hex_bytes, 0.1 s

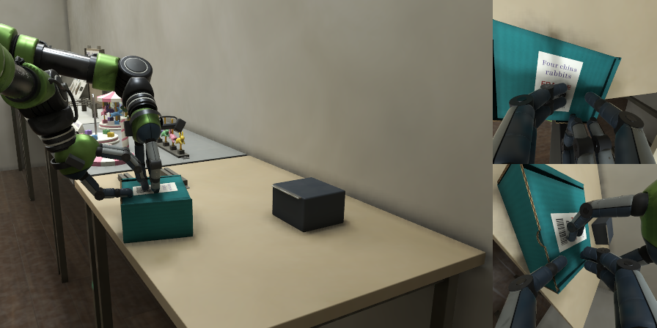R -229 274 890, 78 56 28, 56 -82 7, 24, tips 0 -20 145, 12 21 147, -12 21 146. L -191 283 915, 11 98 -18, 40 -20 -89, 26, tips 0 24 145, 12 -20 146, -12 -20 146. Base. Camera 382, 0 25 97, 100 0 0

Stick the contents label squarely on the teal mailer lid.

800800800800800800BDC80080080080080080080080080081579D7E7800800800C16800800800800800800800800800800800800
